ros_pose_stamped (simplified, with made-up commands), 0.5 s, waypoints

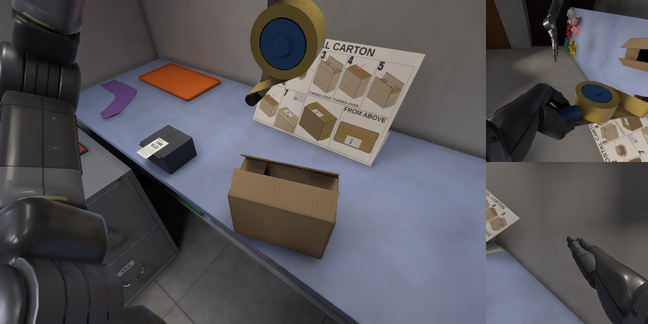R 559 -300 1113, 55 15 -82, 79 21 57, 30, tips 55 104 74, 26 144 96, 4 153 102, -17 142 101, -40 124 84. L 473 269 1260, 76 -1 -65, 1 100 -1, 16, tips 15 -29 124, 20 -61 126, 4 -60 125, -13 -58 122, -28 -57 109. Base. Head 37 39. Camera 119 53 1305, 54 47 -70, 60 -80 -7
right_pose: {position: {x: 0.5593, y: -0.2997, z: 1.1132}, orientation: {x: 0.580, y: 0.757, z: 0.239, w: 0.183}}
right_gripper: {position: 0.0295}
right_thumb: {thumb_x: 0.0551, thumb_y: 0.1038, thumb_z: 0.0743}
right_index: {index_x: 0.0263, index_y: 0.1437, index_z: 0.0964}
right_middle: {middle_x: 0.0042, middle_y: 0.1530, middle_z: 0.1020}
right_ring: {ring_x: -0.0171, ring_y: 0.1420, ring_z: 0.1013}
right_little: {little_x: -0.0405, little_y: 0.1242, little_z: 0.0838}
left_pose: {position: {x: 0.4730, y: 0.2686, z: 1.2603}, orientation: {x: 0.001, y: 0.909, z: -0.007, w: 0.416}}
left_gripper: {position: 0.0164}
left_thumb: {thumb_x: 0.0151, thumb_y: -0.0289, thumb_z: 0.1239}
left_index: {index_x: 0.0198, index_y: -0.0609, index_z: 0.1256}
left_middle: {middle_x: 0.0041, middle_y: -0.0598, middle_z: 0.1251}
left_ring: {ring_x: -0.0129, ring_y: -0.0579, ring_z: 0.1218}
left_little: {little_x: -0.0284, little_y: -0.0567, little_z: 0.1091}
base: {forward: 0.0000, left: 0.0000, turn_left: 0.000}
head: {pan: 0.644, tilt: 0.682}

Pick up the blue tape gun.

right_pose: {position: {x: 0.5588, y: -0.3027, z: 1.1127}, orientation: {x: 0.580, y: 0.757, z: 0.239, w: 0.183}}
right_gripper: {position: 0.0296}
right_index: {index_x: 0.0263, index_y: 0.1440, index_z: 0.0960}
right_ring: {ring_x: -0.0173, ring_y: 0.1447, ring_z: 0.0977}
right_little: {little_x: -0.0407, little_y: 0.1237, little_z: 0.0845}
left_pose: {position: {x: 0.4721, y: 0.2651, z: 1.2623}, orientation: {x: 0.000, y: 0.909, z: -0.008, w: 0.416}}
left_gripper: {position: 0.0013}
left_thumb: {thumb_x: 0.0176, thumb_y: -0.0520, thumb_z: 0.1159}
left_index: {index_x: 0.0196, index_y: -0.0460, index_z: 0.1199}
left_middle: {middle_x: 0.0044, middle_y: -0.0534, middle_z: 0.1230}
left_ring: {ring_x: -0.0127, ring_y: -0.0565, ring_z: 0.1212}
left_little: {little_x: -0.0278, little_y: -0.0563, little_z: 0.1089}
base: {forward: 0.0013, left: -0.1308, turn_left: 0.193}
head: {pan: 0.643, tilt: 0.682}
